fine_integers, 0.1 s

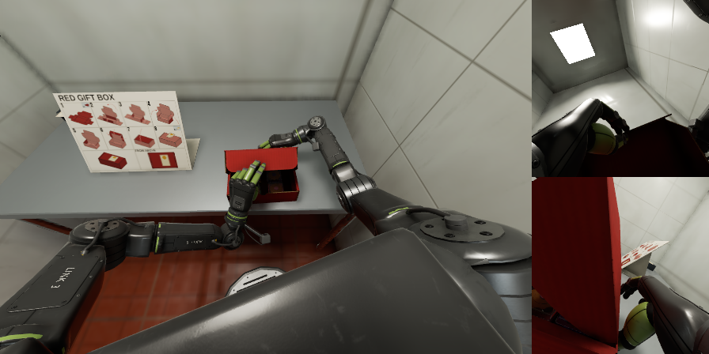R 532 -196 844, -5 46 -89, 32 85 42, 73, tips 15 3 125, 24 91 125, 7 90 125, -10 40 66, -21 39 59. L 405 -115 980, 75 -66 7, 7 -2 -100, 0, tips 15 -42 124, 25 -56 127, 7 -59 126, -10 -43 56, -22 -42 51. Base. Head -19 55. Camera 91 -24 1403, 54 -19 -82, -33 -94 0
53190,-19602,84413,-4529,-28986,-6968,7255,1456,296,12465,2366,9071,12486,666,9031,12527,-978,4049,6613,-2104,3932,5941,40528,-11522,98033,-7214,16490,-17438,39,1545,-4201,12411,2464,-5566,12668,740,-5914,12611,-1004,-4285,5557,-2197,-4168,5125,0,0,0,-3378,9616

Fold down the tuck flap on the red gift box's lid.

53207,-19634,84394,-4534,-28984,-6972,7309,1468,280,12464,2371,9061,12485,661,8975,12530,-980,4049,6618,-2161,3935,5882,38058,-11002,95413,-7269,16643,-17333,0,1938,-5808,11709,2212,-4591,12327,534,-4524,12010,-1014,-4308,5517,-2161,-4167,5134,4,5,3,-3371,9616
